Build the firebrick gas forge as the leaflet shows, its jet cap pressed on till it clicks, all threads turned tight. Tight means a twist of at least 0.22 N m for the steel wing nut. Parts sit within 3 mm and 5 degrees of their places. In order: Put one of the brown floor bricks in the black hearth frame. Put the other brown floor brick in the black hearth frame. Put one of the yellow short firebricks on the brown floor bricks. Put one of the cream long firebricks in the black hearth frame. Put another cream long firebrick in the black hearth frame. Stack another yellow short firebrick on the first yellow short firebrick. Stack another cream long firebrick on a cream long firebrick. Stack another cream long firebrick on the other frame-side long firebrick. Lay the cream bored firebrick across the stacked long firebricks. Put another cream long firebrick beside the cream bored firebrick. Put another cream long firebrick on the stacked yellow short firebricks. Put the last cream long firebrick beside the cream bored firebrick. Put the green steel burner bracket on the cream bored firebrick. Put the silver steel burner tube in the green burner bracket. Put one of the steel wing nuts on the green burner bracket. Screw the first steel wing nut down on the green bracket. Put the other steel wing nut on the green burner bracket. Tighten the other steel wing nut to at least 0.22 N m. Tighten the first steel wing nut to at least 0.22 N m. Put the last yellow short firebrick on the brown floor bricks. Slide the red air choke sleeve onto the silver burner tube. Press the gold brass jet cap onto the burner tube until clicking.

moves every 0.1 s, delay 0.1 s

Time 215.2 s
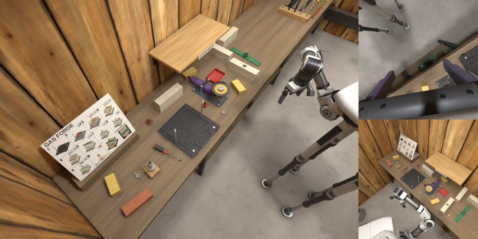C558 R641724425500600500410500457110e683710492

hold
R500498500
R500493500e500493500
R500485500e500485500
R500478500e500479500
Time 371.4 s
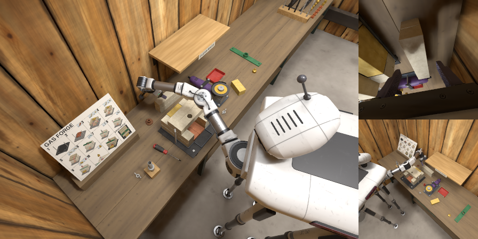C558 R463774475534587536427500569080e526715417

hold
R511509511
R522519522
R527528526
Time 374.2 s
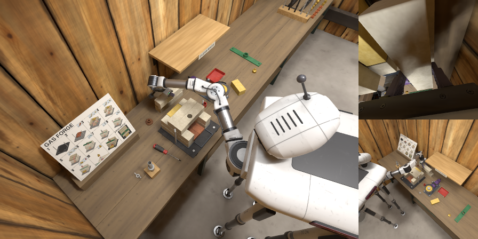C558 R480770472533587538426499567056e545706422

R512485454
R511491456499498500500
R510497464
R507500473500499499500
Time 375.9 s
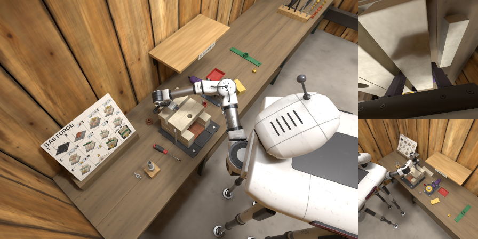C558 R485773450532587539423500564056e554700421

hold
R500499500
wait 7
R500500500500500500510
R500500500500500500508
hold
hold
R500499500499500499500
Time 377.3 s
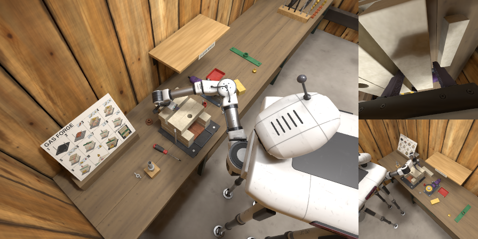C558 R485773450532587539423500564066e554700421

R500498500496500496500
R500496500494500494500
R500495500494500492500
R500493501494500492500
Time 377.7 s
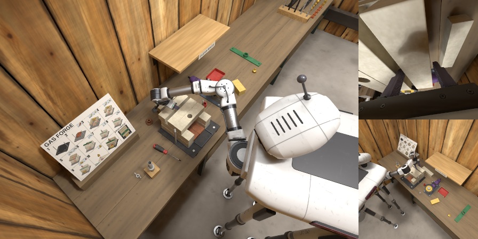C558 R485772450539586533424510564064e550701421

R501493501493500492500
R501493502493500492500
R501494502493500492500
R501494501494499493500
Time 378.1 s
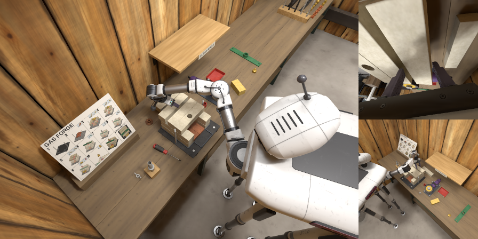C558 R486769451549584524426526562064e544703420

R504497498496500496500
R506499495499500498500
R508500494
R508500494
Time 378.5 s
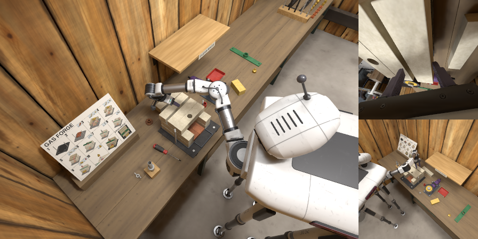C558 R488768449552583521426531560064e544702420

R507500495
R504500497
R502500498
hold
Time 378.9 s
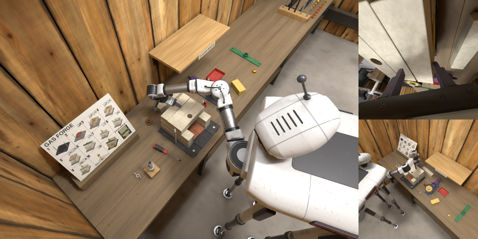C558 R490768448552583522426531560064e546702420

hold
R500498500
R499489500
R496480503500500501500
R487480513501501506500
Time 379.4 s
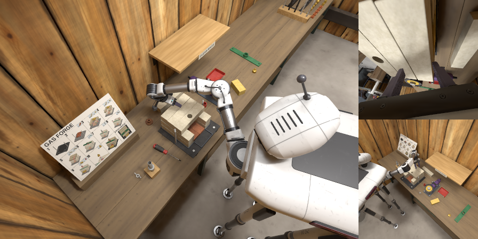C558 R489764448552583521426530560064e546700420

R476488525501503511516
R467499533501504514500
R462510536501504515500
R463523534501503515500
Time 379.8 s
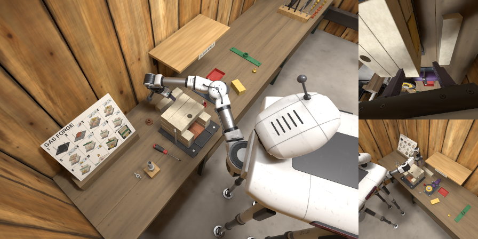C558 R476762460537591520425516565079e540704420

R467534531501503513500
R474540526501503511500
R481541522501503510500
R491535518501502508500
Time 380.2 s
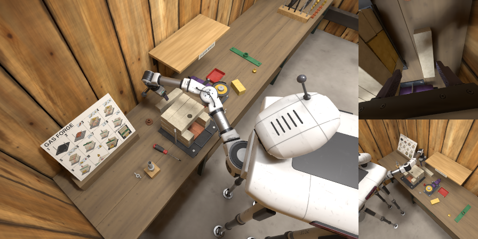C558 R465777472522596519427503568080e533716421

R498526514500501505500
R500515508500500503500
R500506502
hold
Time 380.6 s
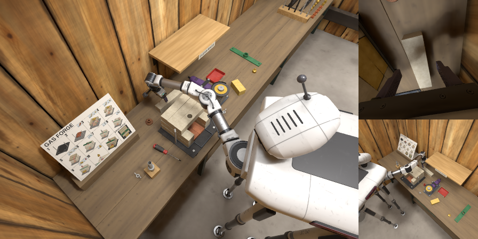C558 R464785475517597519427500569080e533721422

hold
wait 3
R501500501
hold
R500500501
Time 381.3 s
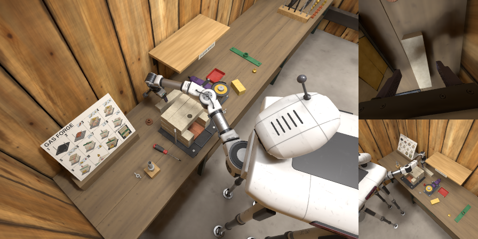C558 R464784476517597519427500569080e533720422

hold
hold
R512511511
R523523522500500499500
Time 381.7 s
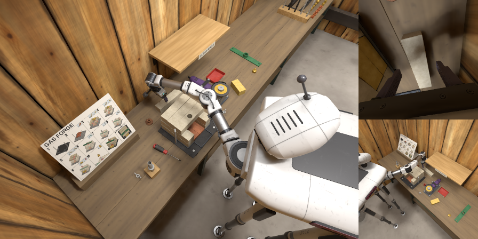C558 R464785476517597519427499569080e534721422

R526532525
R519535520
R513531513
R507523507
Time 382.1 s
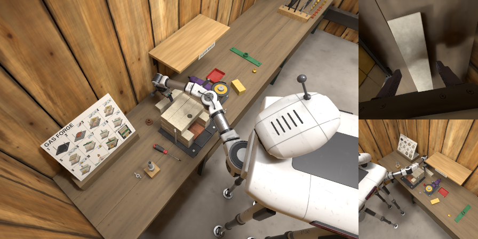C558 R474798486518597519428500569080e537729424

R503513503
hold
hold
R500499500500500500463
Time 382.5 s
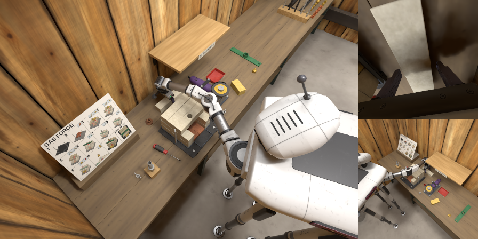C558 R475803487518597519427500569080e537731424

hold
hold
hold
hold
hold
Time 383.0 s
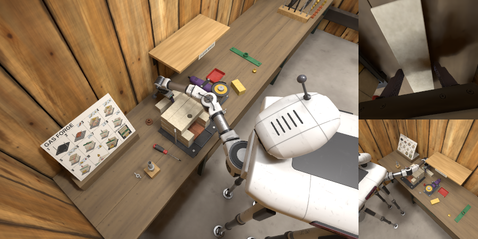C558 R475803487518597519427500569056e537731424

hold
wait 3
R499492500
R499483499
R497469493503500498500
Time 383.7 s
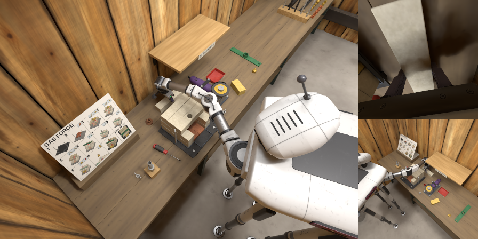C558 R475801487518597519427501569056e537729424

R494459486505500495500
R491454478504499495500
R491453474503499496500
R492453471502499498500
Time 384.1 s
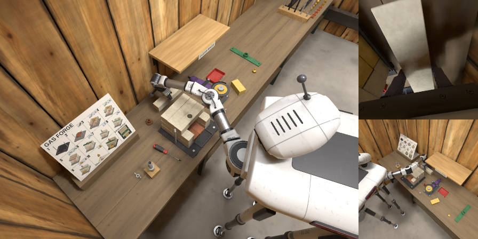C558 R472785480523594524427501568056e538717423

R493454467
R495458463499499501500
R497461460499498502500
R499463458498498502500
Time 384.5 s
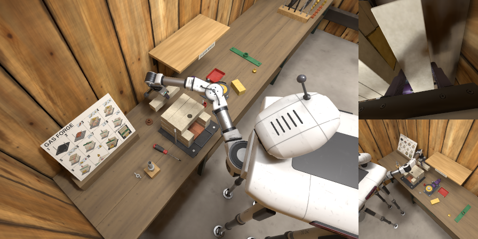C558 R470767465523594525426500567056e542705421

R500465456498498502500
R502470453498498502500
R505475450498497503500e519487498
R507479449498497503500e520495501
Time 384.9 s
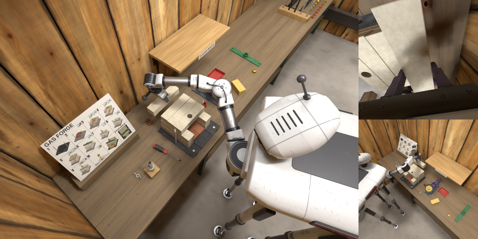C558 R470754446519595524424499565056e550696419

R508481448499497502500e517494500
R509484447499497502500e514490497
R510487446499496502500e512497500
R510489446499496502500e508504503
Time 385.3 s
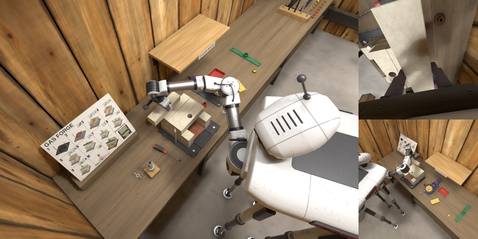C558 R474747424515596524421497561056e556694419

R510491447499497502500
R510493449499497502500
R510493453500497502500
R509494461500497502500
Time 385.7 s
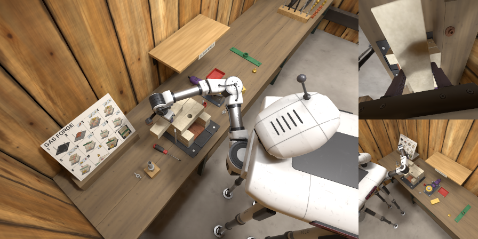C558 R479744402510597524418495557056e558692418

R506495471499498501500
R503497484
R501498494
hold
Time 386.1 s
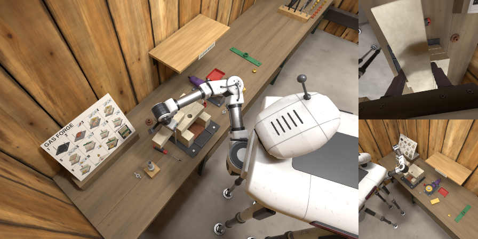C558 R481743392509597524417494555056e557691417

hold
B500499499
B500496498
B500491495
B500486493
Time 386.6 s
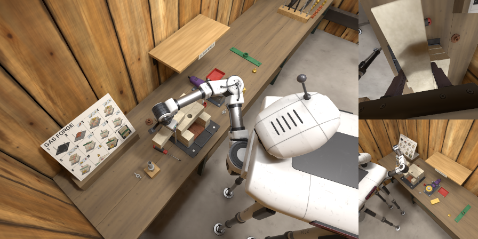C558 R482743393509597524417494555056e559691419

B499482490
B499478488
B499474485
B499470483
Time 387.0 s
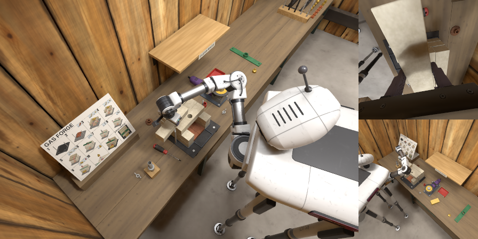C558 R487743405510597523419494558056e566691430

B499467481
B499464480
B499462479
B498459478
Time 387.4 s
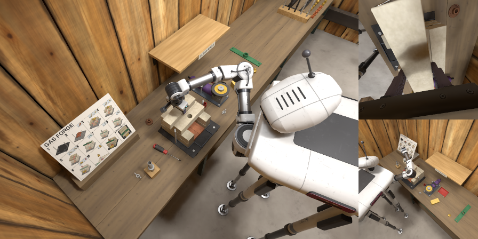C558 R498743426511597523422494562056e578691447

B498458476
B498456475
B498456475
B498456476
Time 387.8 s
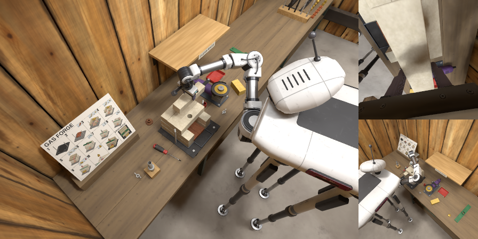C558 R513743452513597522427494568056e595691467

B498456476
B498457476
B499458476
B499460477
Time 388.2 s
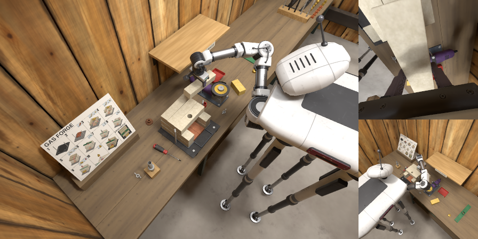C558 R531743477514597521432494573056e613691486

B499462479
B498465480
B498468482
B499471484
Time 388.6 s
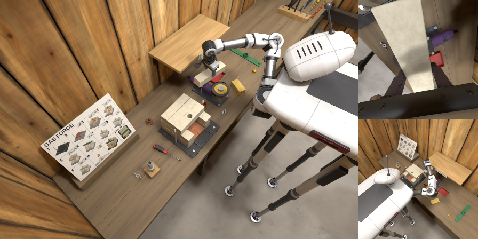C558 R547743497515597520436494577056e629691500

B500475486
B500479488
B499484491
B499488493
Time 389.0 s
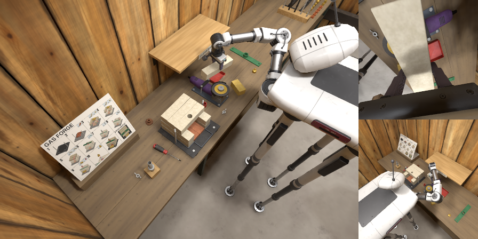C558 R558743509516597519440494579056e639691508

B500492496
hold
hold
hold
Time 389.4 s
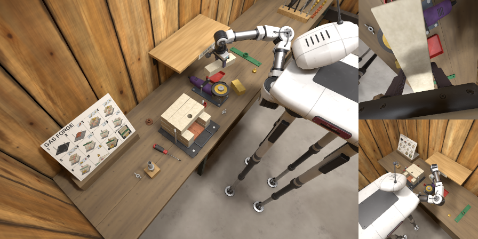C558 R561743513516597519440494580056e641691510

R500498499
hold
hold
hold
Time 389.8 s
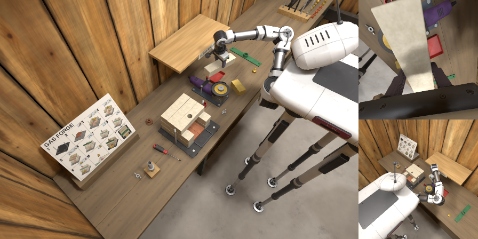C558 R561743512516597519440494580056e641691510

R496499487
R491499473500499500500
R486500461500498499500e477507509
R484501455499497499500e471508510
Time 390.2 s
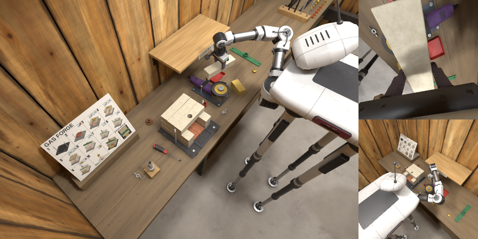C558 R558743505516597519440494580056e636691511

R483501452499496499500e468498504
R483501451499496499500
R483501450499496500500e461500502
R482502451499496500500e456507504
